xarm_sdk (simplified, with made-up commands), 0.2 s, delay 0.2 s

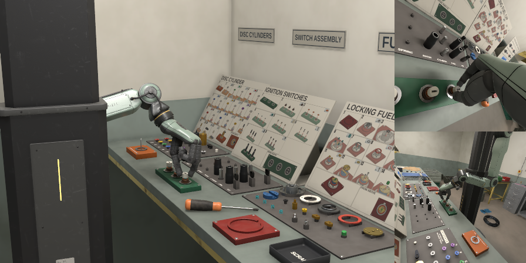R 16 -392 875, -18 11 -98, -51 -86 0, 6, tips 20 38 149, 21 73 150, 8 53 81, -13 49 72. Base. Camera -1456 63 1347, 92 -31 -22, -32 -95 -1
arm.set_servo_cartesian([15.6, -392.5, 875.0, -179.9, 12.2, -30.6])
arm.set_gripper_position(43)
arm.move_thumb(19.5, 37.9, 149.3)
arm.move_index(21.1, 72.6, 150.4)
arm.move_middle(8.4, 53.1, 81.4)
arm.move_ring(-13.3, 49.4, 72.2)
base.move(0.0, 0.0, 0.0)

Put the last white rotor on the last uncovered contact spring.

arm.set_servo_cartesian([15.6, -392.4, 874.8, -179.9, 12.2, -30.5])
arm.set_gripper_position(65)
arm.move_thumb(19.3, 35.5, 149.5)
arm.move_index(21.1, 74.8, 150.7)
arm.move_middle(8.3, 53.1, 81.5)
arm.move_ring(-13.3, 49.4, 72.3)
base.move(0.2, 0.0, 0.0)
